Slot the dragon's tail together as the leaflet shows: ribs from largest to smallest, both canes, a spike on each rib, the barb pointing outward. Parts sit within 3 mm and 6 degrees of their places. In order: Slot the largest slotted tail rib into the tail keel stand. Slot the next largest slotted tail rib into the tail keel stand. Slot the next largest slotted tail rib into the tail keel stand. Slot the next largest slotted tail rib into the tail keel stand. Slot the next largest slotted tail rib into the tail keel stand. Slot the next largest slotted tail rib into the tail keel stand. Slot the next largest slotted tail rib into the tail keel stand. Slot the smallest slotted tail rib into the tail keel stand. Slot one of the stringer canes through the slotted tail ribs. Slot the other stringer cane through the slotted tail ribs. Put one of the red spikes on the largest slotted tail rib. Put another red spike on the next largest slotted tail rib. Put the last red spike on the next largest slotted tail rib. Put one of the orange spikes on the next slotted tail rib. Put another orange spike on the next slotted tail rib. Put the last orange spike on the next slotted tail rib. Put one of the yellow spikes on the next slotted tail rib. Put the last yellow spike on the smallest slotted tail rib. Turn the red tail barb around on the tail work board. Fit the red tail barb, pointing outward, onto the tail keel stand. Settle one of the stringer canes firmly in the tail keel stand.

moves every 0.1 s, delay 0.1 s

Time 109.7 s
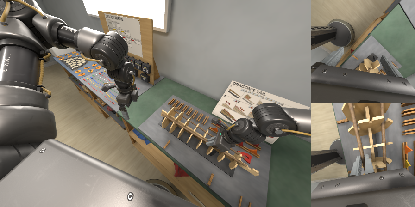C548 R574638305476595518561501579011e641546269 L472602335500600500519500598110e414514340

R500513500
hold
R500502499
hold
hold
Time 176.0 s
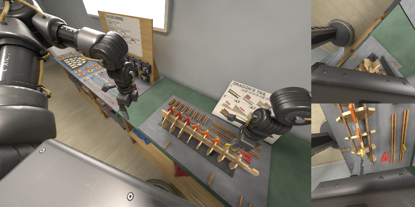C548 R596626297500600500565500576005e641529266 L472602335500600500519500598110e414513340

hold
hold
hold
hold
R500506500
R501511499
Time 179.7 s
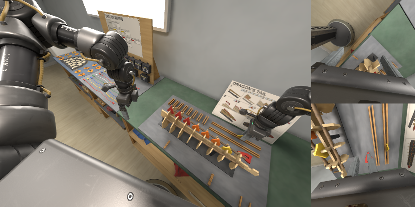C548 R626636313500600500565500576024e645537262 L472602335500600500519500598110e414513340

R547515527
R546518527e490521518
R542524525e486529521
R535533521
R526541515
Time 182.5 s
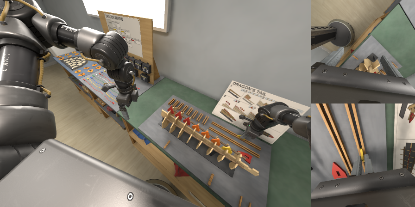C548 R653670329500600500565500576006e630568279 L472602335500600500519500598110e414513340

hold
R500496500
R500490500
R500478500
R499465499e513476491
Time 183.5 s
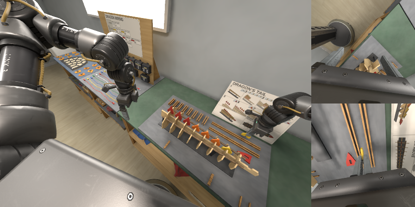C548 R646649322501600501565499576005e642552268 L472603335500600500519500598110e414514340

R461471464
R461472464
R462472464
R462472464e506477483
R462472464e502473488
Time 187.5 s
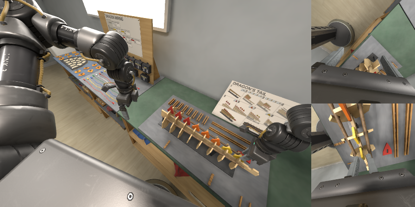C548 R609632287500600500573500569024e650537253 L472602335500600500519500598110e414513340

R541497516500532500540
R550507519500534500540
R552511520500535500540
R550518519500537500532
R545525517500539500500
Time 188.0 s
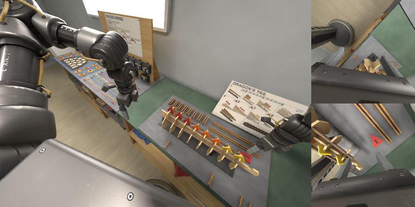C548 R630633295499600500598501520081e653537246 L472602335500600500519500598110e414513340

R536536514500541499500
R526545510500541499500
R514552506500538499500e496531513
R505554502500535499500
R500549500501529499500
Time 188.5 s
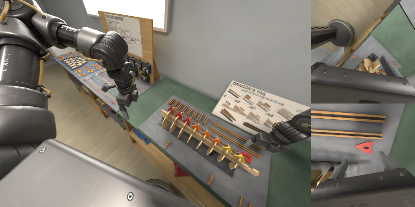C548 R644653300499600499589500454091e653550249 L472602335500600500519500598110e414514340

R499541500501524499500
R499530500501515500500
R499520500500508500500
hold
R499503500
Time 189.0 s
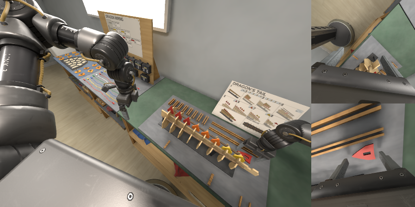C548 R644669300499600499571500430091e650562252 L472602335500600500519500598110e414514340

hold
hold
hold
hold
R500504500
R500508500
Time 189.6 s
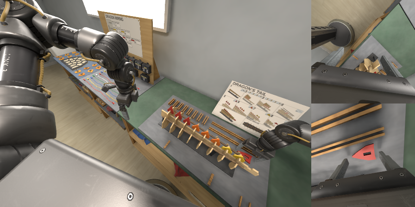C548 R644670300500600499571500430091e650562253 L472602335500600500519500598110e414514340

R500513500
R500515500501500500500
R500514500
R500510500500500500460
R500505500500500500460
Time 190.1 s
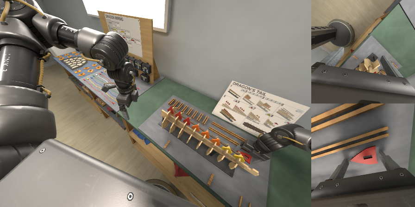C548 R644676300499600500571500430091e649566253 L472602335500600500519500598110e414514340

R499502500500500500460
R499500500500500500460
R500500500500500500460
R500500500500500500490
R500499499500500500490
R500493500500500500490
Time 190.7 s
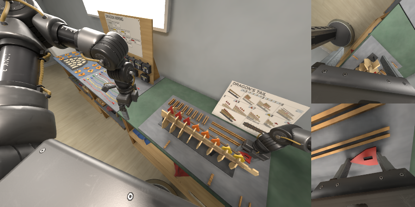C548 R644677300499600500571500430075e649567254 L472602335500600500519500598110e414514340

R500487500500503500500
R500484500500515500500
R500484499500530500500
R502488497500541500500e505497491
R504492494500547500500e505499490
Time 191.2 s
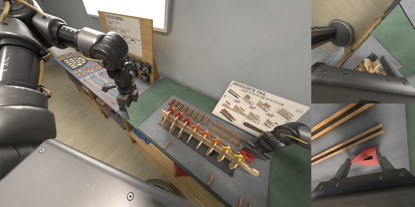C548 R644672300500600500556500417075e650565252 L472602335500600500519500598110e414514340

R506496491500549500500
R508498488499550500500
R508500487499550500500
R508500487500550500500
R508500487500550500500
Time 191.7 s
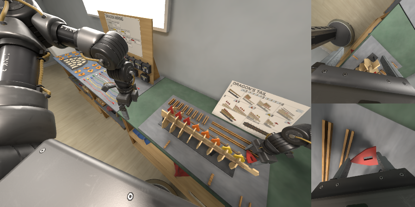C548 R646669296500600500478500402075e653566245 L472602335500600500519500598110e414513340

R508500486500550500500e505502483
R508500487500549500500e504502486
R508500487500550500500e504501484
R509500487500550500500
R508501487500550500500
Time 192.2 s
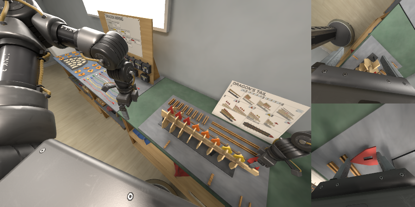C548 R650669289500600500412500452075e655568237 L472602335500600500519500598110e414513340

R507502488500549501500
R506503489500549501500
R505505492500548500500
R503508495500545500500
R501511498500535500500e498507501
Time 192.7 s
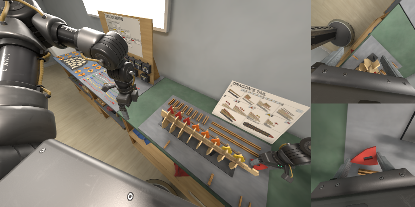C548 R654670284500600500406500533075e656571231 L472602335500600500519500598110e414514340

R500511500500523500500
R500511501500511500500
R500512499500504500500
hold
R500503500
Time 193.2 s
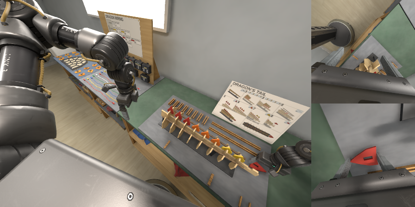C548 R654676283500600500424500565075e655575232 L472603335500600500519500598110e414514340

hold
hold
R500500500500500500513
hold
hold
hold
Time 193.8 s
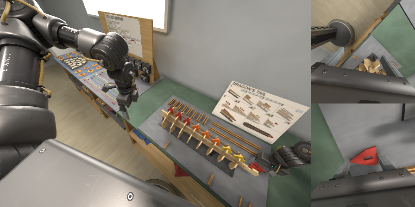C548 R654677283500600500424500565085e655575232 L472603335500600500519500598110e414514340

R500499500
R500495500500499500500
R500490500500496500500
R500486500500484500500
R499486500500470500500
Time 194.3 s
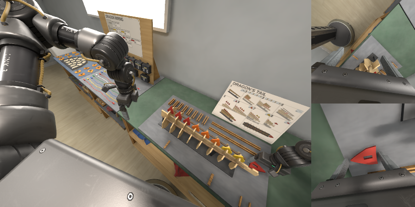C548 R654675283500600500423500563088e655574231 L472603335500600500519500598110e414514340

R499486500500459500500
R499485500500454500488
R498484502500452500500e503486501
R497486503500452500500e502487505
R495490505500452500500e501489506
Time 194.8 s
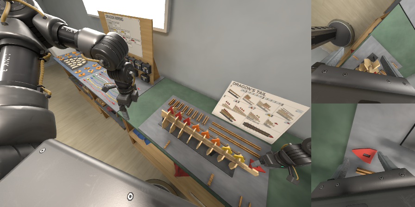C548 R654668283500600500400500503077e657569231 L472603335500600500519500598110e414514340

R494495504500454500500
R495502504500456500500
R498507502500461500500
R500511500500473500500
R500511499500486500500
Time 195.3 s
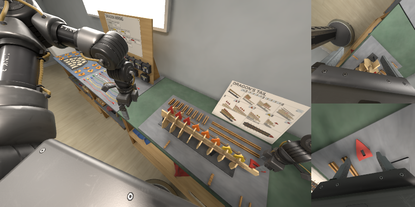C548 R652666285499600500426500433076e657566233 L472602335500600500519500598110e414513340

R500508500500495500500
hold
hold
hold
hold
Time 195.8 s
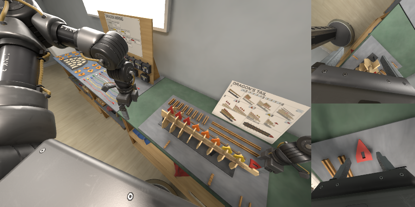C548 R652670285499600500435500424076e656567234 L472602335500600500519500598110e414513340

R500503500
R500507500
R500512500
R500515500
R500514500
R500511500
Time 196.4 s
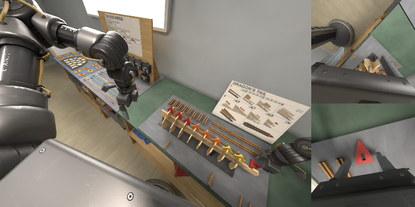C548 R652674285499600500435499424076e655569235 L472602335500600500519500598110e414513340

hold
hold
hold
R500500500500500499460
R500500500500500499460
R500500500500500500460
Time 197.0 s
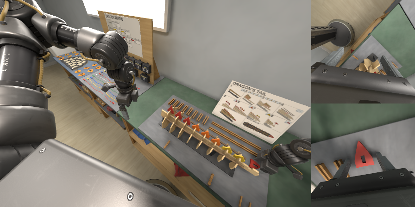C548 R652676285500600500435500424076e655571236 L472602335500600500519500598110e414513340

R500500499500500500460
R500500499500500500460
R500500500500500500490
R500497500500500500490
R500491500500500500490
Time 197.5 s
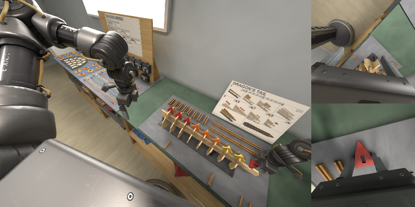C548 R652677285500600500435500424052e655571236 L472602335500600500519500598110e414513340

R500479500
R500465500
R499453500e507473489
R497446499e506472489
R490446496e505474488
